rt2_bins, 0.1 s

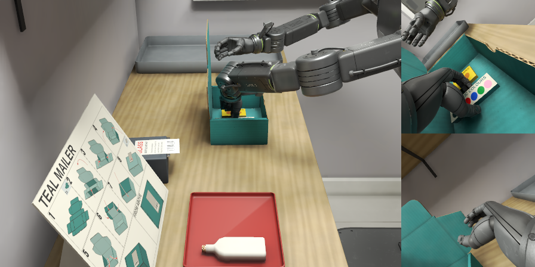R 584 -180 173, 47 87 -14, 88 -46 10, 27, tips 13 20 104, 18 59 105, 4 59 105, -10 60 103, -24 61 92. L 551 -4 18, 1 -1 -100, -1 100 -1, 39, tips 14 -12 105, 20 -64 106, 6 -62 105, -8 -35 48, -18 -35 43. Camera 570 1424 719, 5 -88 -46, -100 -5 -3

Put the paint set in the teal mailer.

0 128 128 128 128 128 128 170 128 128 128 128 128 128 128 128 128 128 128 128 128 128 128 128 128 128 128 128 128 119 128 128 128 128 128 128 128 127 128 128 128 129 128 129 129
